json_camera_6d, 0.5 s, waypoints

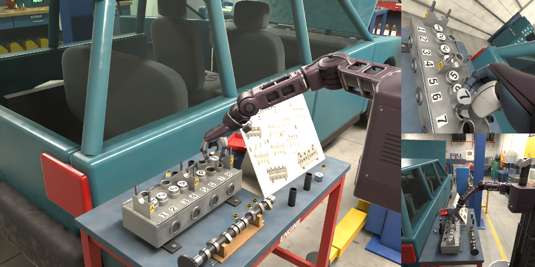R 43 76 1233, -1 91 41, -100 -1 0, 23, tips 13 21 104, 21 57 106, 5 55 105, -8 37 47, -18 35 43. Base. Camera 1559, 2 -91 -41
{"arm": {"position": [0.043, 0.076, 1.233], "rotation": [-0.005, 0.409, -0.913, -1.000, -0.013, 0.000], "gripper": 0.023, "thumb": [0.013, 0.021, 0.104], "index": [0.021, 0.057, 0.106], "middle": [0.005, 0.055, 0.105], "ring": [-0.008, 0.037, 0.047], "little": [-0.018, 0.035, 0.043]}, "base": [0.000, 0.000, 0.000]}

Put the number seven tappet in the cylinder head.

{"arm": {"position": [0.033, 0.083, 1.281], "rotation": [-0.005, 0.413, -0.911, -1.000, -0.015, -0.002], "gripper": 0.008, "thumb": [0.015, 0.036, 0.100], "index": [0.019, 0.047, 0.103], "middle": [0.005, 0.048, 0.103], "ring": [-0.008, 0.037, 0.047], "little": [-0.018, 0.035, 0.043]}, "base": [0.000, 0.000, 0.000]}
